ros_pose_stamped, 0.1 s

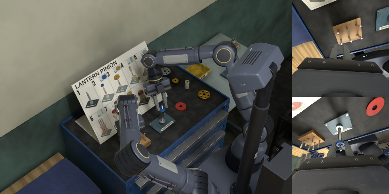R 438 -12 114, -44 16 -88, -35 -94 1, 27. L 407 201 97, 0 -1 -100, -38 -93 1, 16. Base. Camera -466 896 1504, 52 -47 -72, -69 -72 -3
right_pose: {position: {x: 0.4382, y: -0.0123, z: 0.1136}, orientation: {x: -0.955, y: 0.172, z: 0.239, w: 0.040}}
right_gripper: {position: 0.0269}
left_pose: {position: {x: 0.4068, y: 0.2005, z: 0.0965}, orientation: {x: 0.981, y: -0.193, z: -0.002, w: 0.003}}
left_gripper: {position: 0.0162}
base: {forward: 0.0000, left: 0.0000, turn_left: 0.000}

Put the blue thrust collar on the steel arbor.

right_pose: {position: {x: 0.4383, y: -0.0118, z: 0.0860}, orientation: {x: -0.955, y: 0.172, z: 0.239, w: 0.040}}
right_gripper: {position: 0.0008}
left_pose: {position: {x: 0.4067, y: 0.2006, z: 0.0965}, orientation: {x: 0.981, y: -0.193, z: -0.002, w: 0.003}}
base: {forward: 0.0001, left: 0.0002, turn_left: 0.000}
